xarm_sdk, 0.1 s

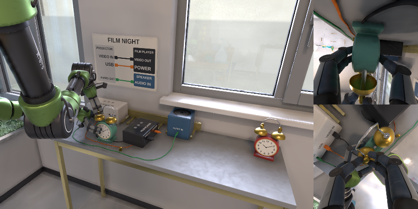R 532 79 156, 22 -14 -97, -53 -85 0, 9, tips 0 -14 145, 12 13 147, -12 10 147. L 537 64 66, 16 -90 -41, 98 17 0, 44, tips 0 30 144, 12 -31 146, -12 -30 146. Base. Camera -94 -657 578, 78 49 -38, 54 -84 2
right.set_servo_cartesian([532.5, 79.2, 155.5, 179.9, -14.9, -31.8])
right.set_gripper_position(59)
right.move_thumb(0.0, -14.1, 145.0)
right.move_index(11.5, 13.3, 146.6)
right.move_middle(-11.5, 10.4, 146.6)
left.set_servo_cartesian([536.9, 63.5, 66.0, -179.9, 65.6, 100.1])
left.set_gripper_position(294)
left.move_thumb(0.0, 30.2, 144.5)
left.move_index(11.5, -30.6, 146.2)
left.move_middle(-11.5, -30.5, 146.1)
base.move(0.0, 0.0, 0.0)

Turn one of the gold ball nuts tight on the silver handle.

right.set_servo_cartesian([532.2, 78.2, 154.9, 179.9, -14.9, -0.3])
right.set_gripper_position(73)
right.move_thumb(0.0, -15.4, 144.9)
right.move_index(11.5, 13.9, 146.4)
right.move_middle(-11.5, 10.6, 146.6)
left.set_servo_cartesian([536.0, 63.2, 60.8, -179.9, 65.1, 100.1])
left.set_gripper_position(196)
left.move_thumb(0.0, 4.0, 136.4)
left.move_index(11.5, -7.2, 139.7)
left.move_middle(-11.5, -6.7, 139.1)
